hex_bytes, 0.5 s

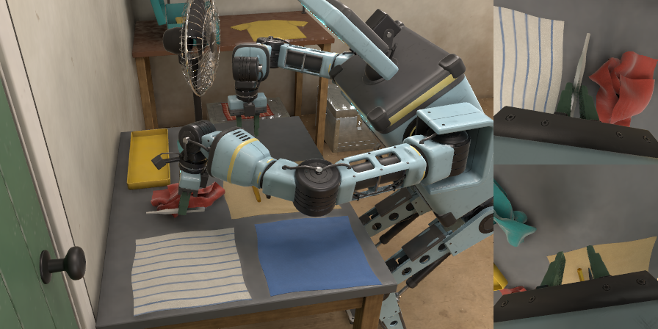R -9 696 1305, 1 100 0, 99 -1 17, 40. L -179 737 979, -25 97 -6, -9 3 100, 14. Base. Camera 1554, -1 53 85, 100 2 0

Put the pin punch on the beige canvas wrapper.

800800800800800800A367678156D27607E4A08E8D800800800
